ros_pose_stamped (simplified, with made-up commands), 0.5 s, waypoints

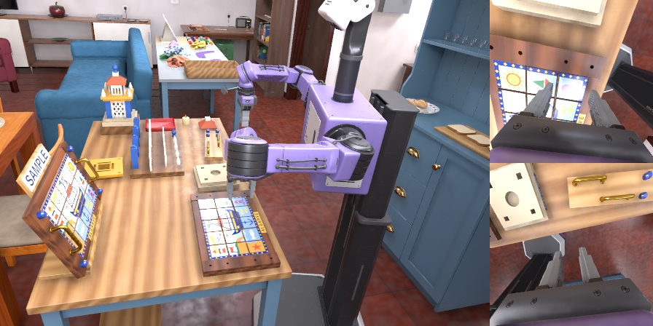R 351 -318 187, 0 0 -100, 22 -98 0, 31. L 347 30 52, 0 0 -100, -97 -25 0, 67. Base. Camera 358 1055 733, -2 -88 -48, -100 -2 6
right_pose: {position: {x: 0.3510, y: -0.3175, z: 0.1873}, orientation: {x: 0.994, y: 0.111, z: 0.000, w: 0.000}}
right_gripper: {position: 0.0307}
left_pose: {position: {x: 0.3474, y: 0.0296, z: 0.0521}, orientation: {x: -0.790, y: 0.613, z: 0.000, w: 0.001}}
left_gripper: {position: 0.0669}
base: {forward: 0.0000, left: 0.0000, turn_left: 0.000}

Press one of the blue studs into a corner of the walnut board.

right_pose: {position: {x: 0.4252, y: -0.4577, z: 0.1396}, orientation: {x: 1.000, y: -0.009, z: 0.001, w: 0.000}}
right_gripper: {position: 0.0309}
left_pose: {position: {x: 0.3501, y: 0.1496, z: 0.1504}, orientation: {x: -0.897, y: 0.442, z: 0.001, w: 0.002}}
